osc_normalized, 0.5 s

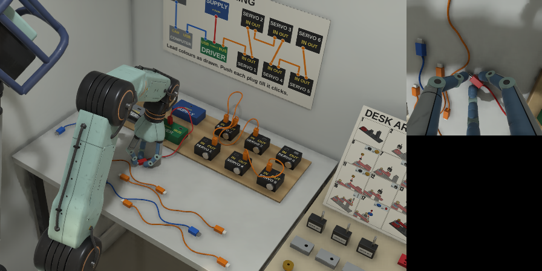R 399 124 18, -24 13 -96, 90 -35 -27, 23, tips 0 -21 147, 17 8 148, -18 7 147. Base. Camera -564 -673 1152, 66 40 -64, 56 -83 5

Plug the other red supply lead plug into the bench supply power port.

[0.024, -0.020, 0.084, 0.073, 0.108, -0.062, 0.57, 0.000, 0.000, 0.000, 0.014, 0.011, -0.005, -0.005, 0.011, -0.004, 0.000, 0.000, 0.000]
